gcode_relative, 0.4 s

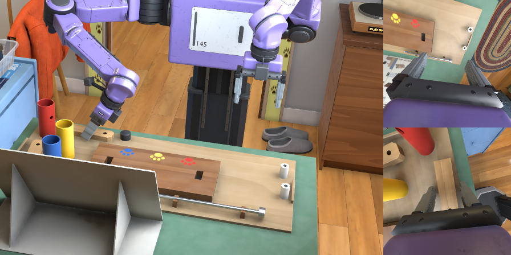R 399 -354 30, -6 -49 -87, -99 11 0, 60. L 555 130 288, 0 0 -100, 0 100 0, 94. Base. Camera 1998 94 1066, -85 -7 -52, -13 99 7

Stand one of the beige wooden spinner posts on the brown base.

T1 G91 G1 X0.0 Y0.0 Z0.0 A0.0 B0.0 C0.0 S25.6
